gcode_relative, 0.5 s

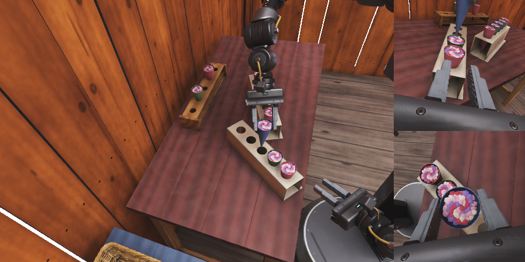R 421 -237 228, 15 59 -79, 97 -25 0, 50. L 332 -15 170, 33 -92 -21, -94 -33 -2, 24. Base. Camera 684 295 899, -5 -66 -75, -97 22 -12

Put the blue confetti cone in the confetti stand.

T1 G91 G1 X2.1 Y1.2 Z-84.3 A0.1 B0.2 C0.1 S48.1
